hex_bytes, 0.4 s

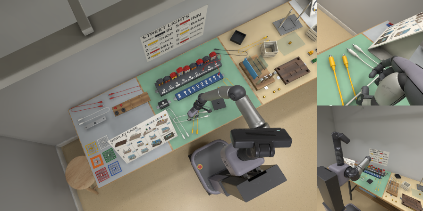R 103 1634 351, 13 96 -26, -88 -1 -48, 11, tips 14 23 90, 15 56 91, 6 37 62, -8 34 55. Base. Camera 1687, -9 96 27, 100 9 0

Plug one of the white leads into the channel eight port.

8C3AF791B817AAC813DD7800800800800800800800800800800800800800800800
